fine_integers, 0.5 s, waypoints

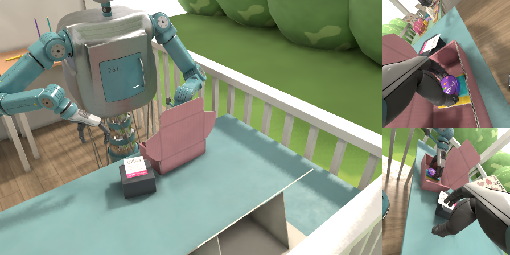R 349 -249 937, 0 1 -100, 57 82 1, 66, tips 15 6 125, 21 87 126, 4 88 126. L 401 48 808, 0 1 -100, -36 93 1, 51, tips 14 -14 124, 20 -80 125, 4 -80 125. Base. Camera 1355 -551 1628, -67 50 -55, 61 79 -2
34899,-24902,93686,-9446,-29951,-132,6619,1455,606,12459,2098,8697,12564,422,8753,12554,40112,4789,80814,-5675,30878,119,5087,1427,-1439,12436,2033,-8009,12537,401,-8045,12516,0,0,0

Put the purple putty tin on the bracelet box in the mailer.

36735,-23707,94955,-9298,-29957,-1615,8024,1514,-52,12460,2098,9397,12564,422,9410,12554,40118,4775,80772,-5673,30880,102,5096,1434,-1339,12435,2014,-8079,12546,362,-8111,12524,-2,13,0
